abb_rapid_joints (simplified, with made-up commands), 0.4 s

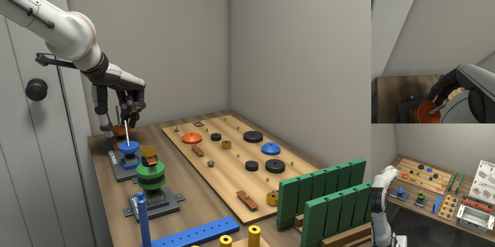R joints 2 -1 128 33 25 -61, 564 56 920, 1 0 -100, 94 35 1, 61, tips 21 25 177, 34 108 178, 9 107 178, -14 57 90, -31 56 80. Torso joints 453. Camera 155 -610 1228, 65 66 -38, 69 -72 -5
MoveAbsJ [1.7,-1.0,128.3,32.6,24.9,-61.2], v10, fine, tool0;
g_MoveTo 61.1;
Set_thumb [21.0,25.2,176.9];
Set_index [33.8,107.7,178.1];
Set_middle [8.5,107.4,178.1];
Set_ring [-14.0,56.7,90.3];
Set_little [-31.1,56.1,80.5];
Set_torso [453.0];

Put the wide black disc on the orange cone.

MoveAbsJ [2.6,-0.9,127.6,31.8,25.6,-61.1], v20, fine, tool0;
g_MoveTo 59.1;
Set_thumb [21.0,26.2,176.9];
Set_index [33.8,107.4,178.1];
Set_middle [8.5,106.4,178.1];
Set_ring [-14.0,56.9,93.9];
Set_little [-29.8,56.2,83.8];
